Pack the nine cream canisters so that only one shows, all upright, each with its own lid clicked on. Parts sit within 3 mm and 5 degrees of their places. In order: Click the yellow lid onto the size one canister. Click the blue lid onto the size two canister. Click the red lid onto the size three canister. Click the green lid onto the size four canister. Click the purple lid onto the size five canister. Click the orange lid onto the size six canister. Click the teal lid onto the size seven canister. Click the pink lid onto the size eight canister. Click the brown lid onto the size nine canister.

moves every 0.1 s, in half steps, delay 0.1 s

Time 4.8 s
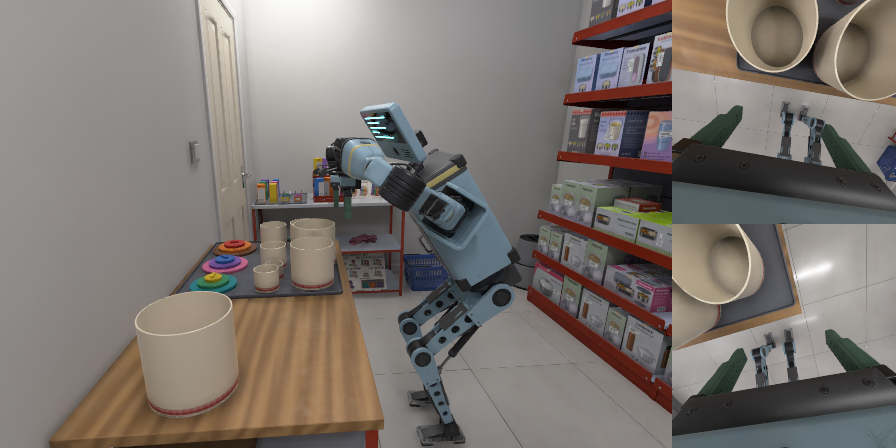C515 R502584644499600500499500600110e531543714 L510574549499600500499500600110e544541484

hold
R500494500e493510500 L500494500e493508500
R500480500e483524497 L500482500e482514503
R500466500e480522495 L502466501e478508505
R500454500e482510491 L502454501e479498508
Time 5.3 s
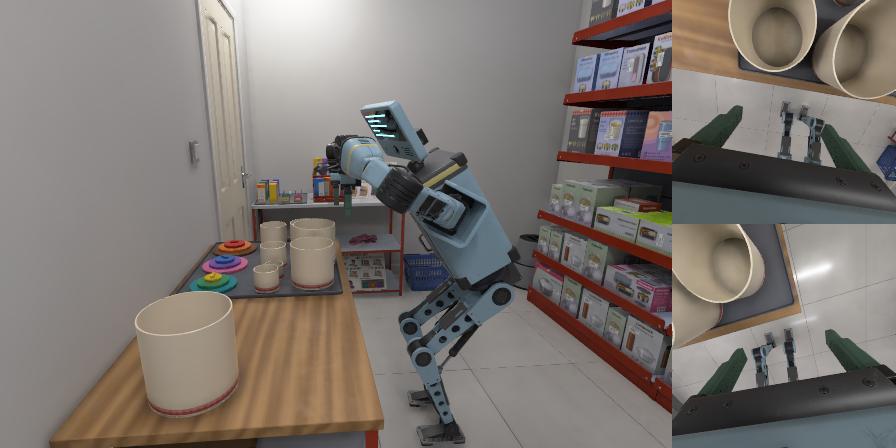C515 R502581644499600500499500600110e530545713 L510571549499600500499500600110e542543484

R501444498501500503500e485500486 L500444500501500503500e481488512
R501446498e488494485 L500446500e485484512
R500456500e493488489 L500456500e489480510
R500460500e496484491 L500460500e495472508
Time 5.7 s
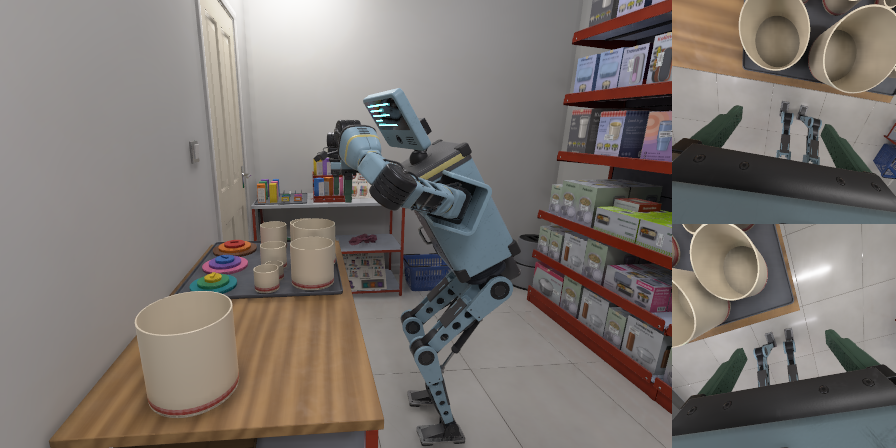C515 R502569644498600500500500600110e526545711 L511559549498600501499499600110e538541486

R500460500e496482491 L500460500e501464506
R500466500e497488489 L500464500e502464504
R500476500e501486494 L500474500e504466500
R498490499499500497500e504486498 L497490501499500497500e504480500
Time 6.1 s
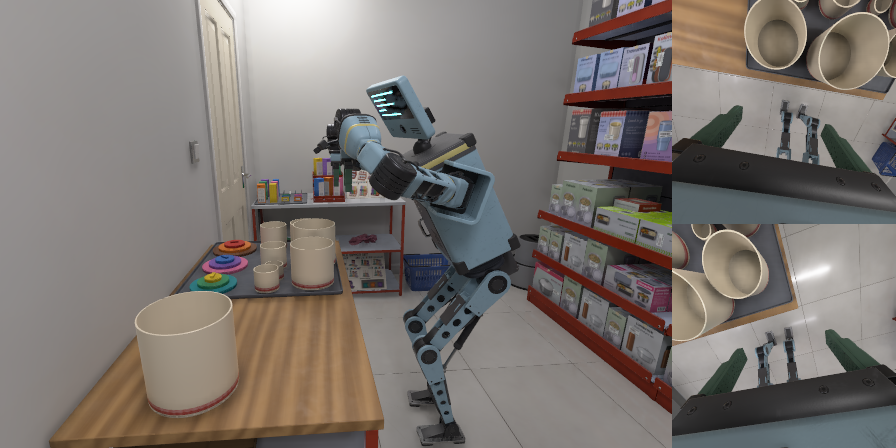C515 R502561644498600500500500600110e526542709 L511551549498600500499500600110e538534487

Re500498500 Le501492498
R499504502
hold
hold
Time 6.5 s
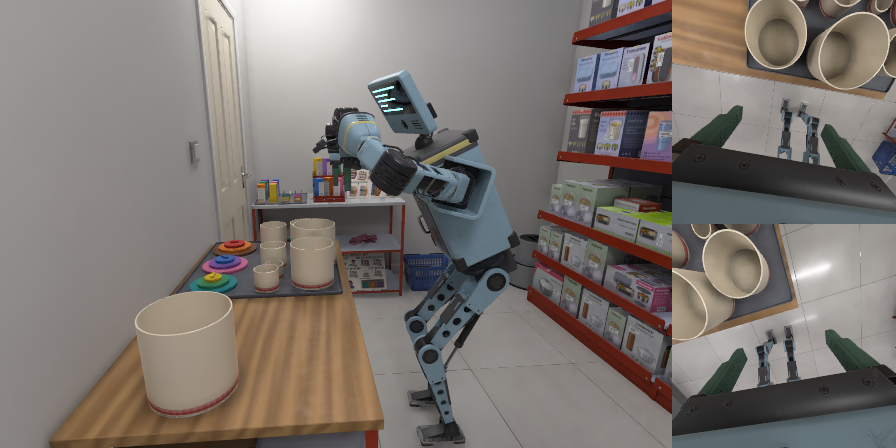C515 R501561644499600500500500600110e526541708 L510551549500600500499500600110e539531487

hold
B500500502
B501500508
B502500516
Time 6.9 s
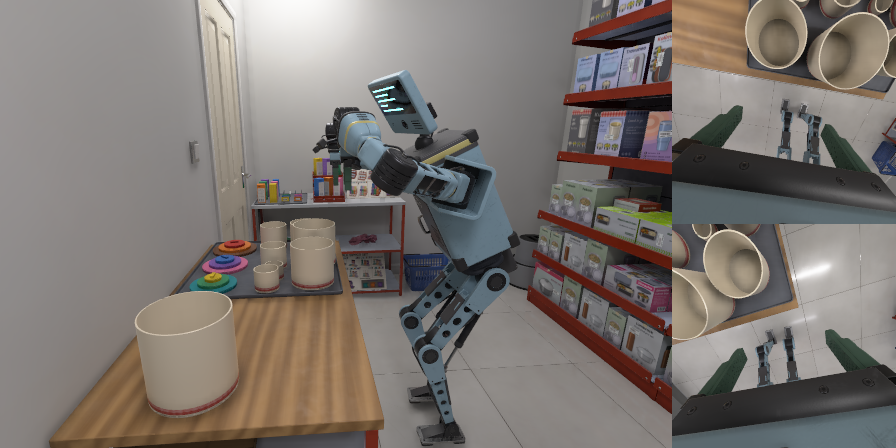C515 R501561643499600500499500600110e526541708 L511551549499600500498500600110e539531487

B502500523
B503500530
B504500537
B504499544
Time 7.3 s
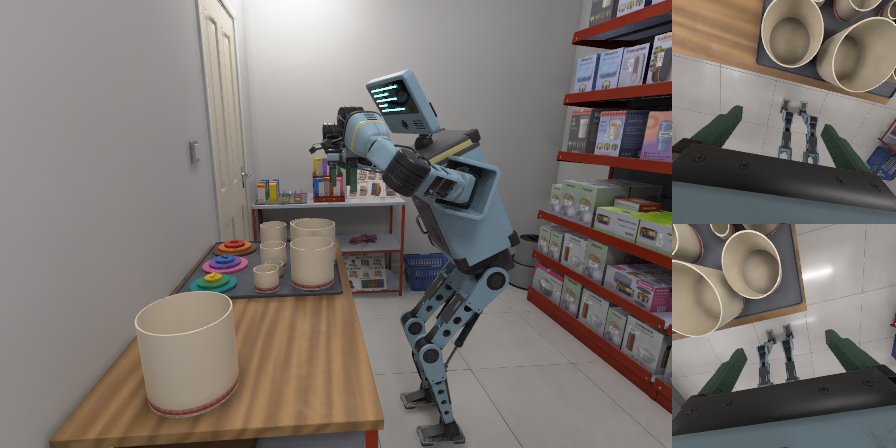C515 R498561634499600500491500600110e518541702 L514551541499600500490500600110e546531482

B505499550
B505500556
B506500561
B506500566
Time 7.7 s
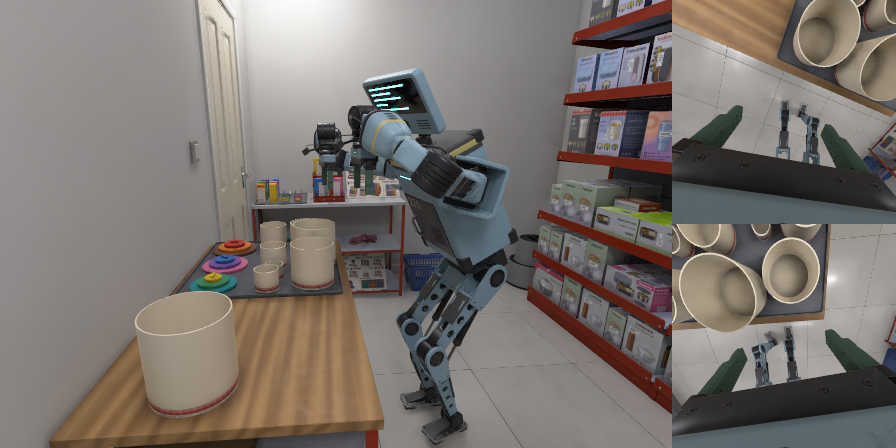C515 R492561616499600500476500597110e503541687 L523551526499600500475500597110e563531474

B507500571
B507500575
B508499577
B508499580
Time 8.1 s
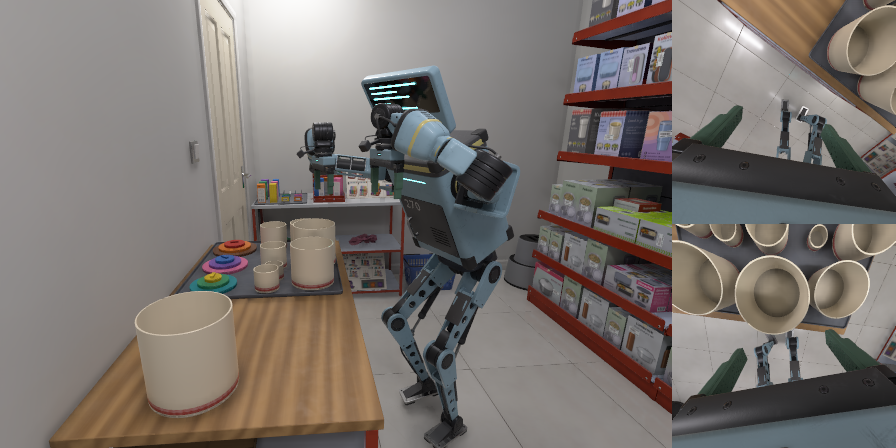C515 R490561589500600500455500589110e485541661 L540551508499600500454500589110e589531466

R500500500 B508500582
B508500583
B508500584
B508500584
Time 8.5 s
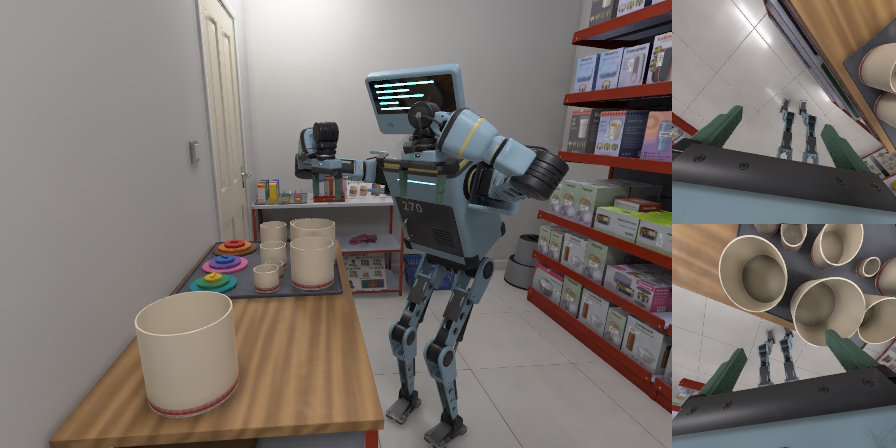C515 R494561558500600499435500576110e472541628 L563551492499600500434500575110e620531464

B508500583
B508500581
B508499579
B508499576
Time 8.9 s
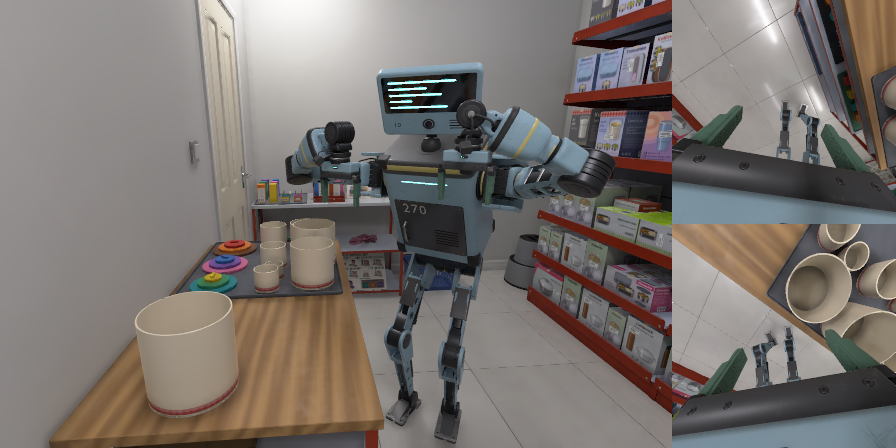C515 R506561530500600499418500557110e467541591 L589551483499600499417500556110e652531470

B507500573
B507500569
B506500565
B506500560
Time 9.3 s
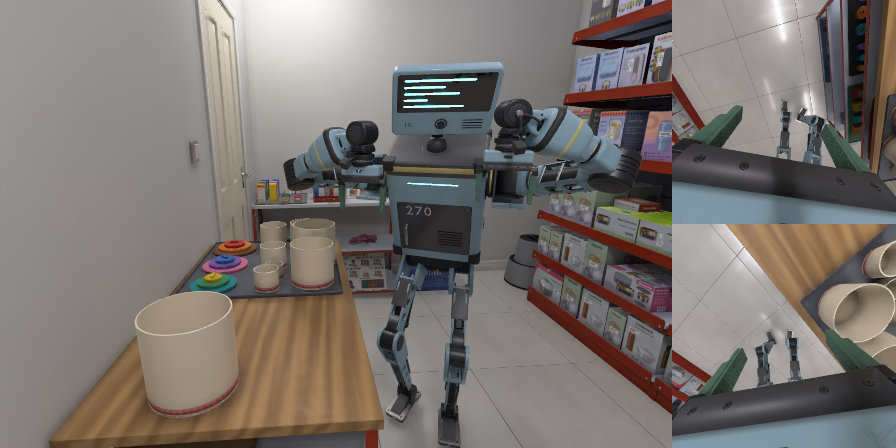C515 R522561508500600499407500538110e470541559 L613551480499600499407500537110e678531481

B505500554
B505499548
B504499542
B503500535
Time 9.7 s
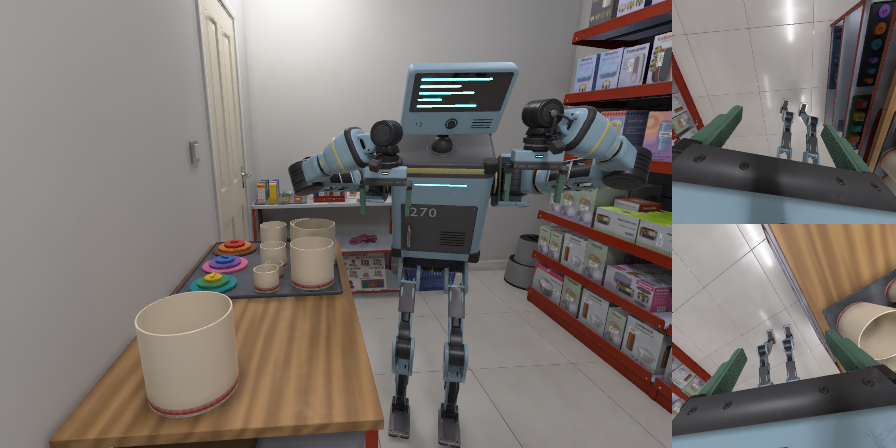C515 R536561495500600499403500523110e478541536 L630551482500600499402500522110e695531494

B502500528
B502500521
B502500514
hold
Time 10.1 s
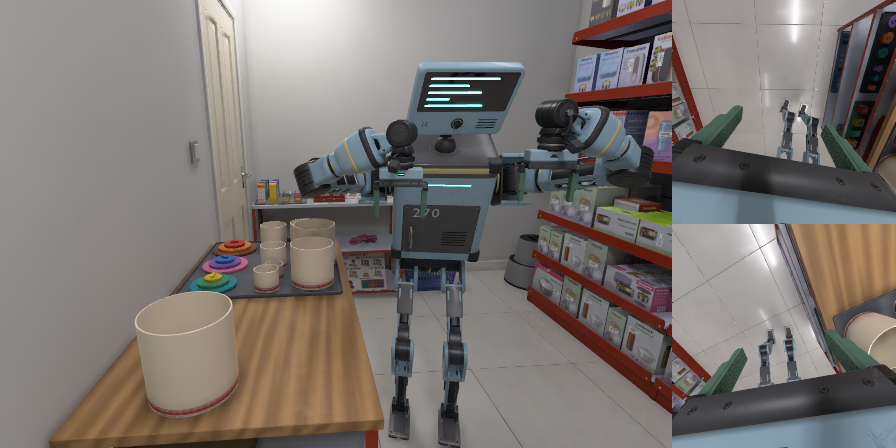C515 R544561489500600499401500515110e483541524 L639551484500600499401500514110e704531502

hold
hold
hold
hold
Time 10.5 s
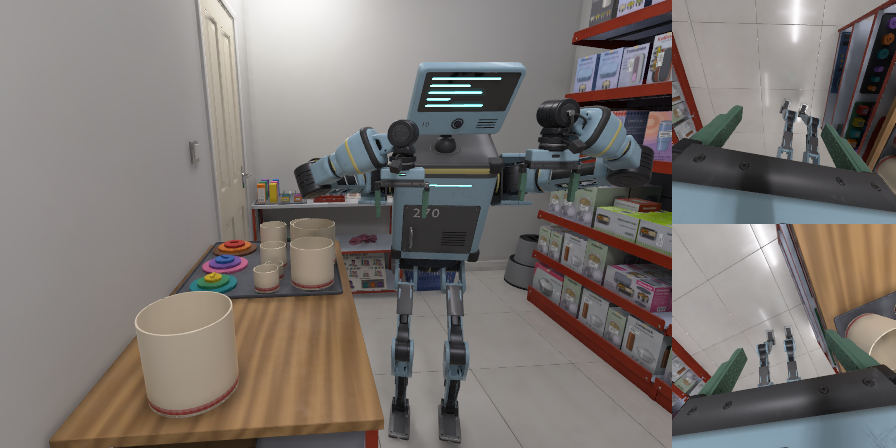C515 R544561489500600499401500514110e484541522 L639551484500600499401500513110e705531502

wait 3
R504498500500498496500
R507496500501498494500
R510494499503498492500
R513492498503496488500e502512497
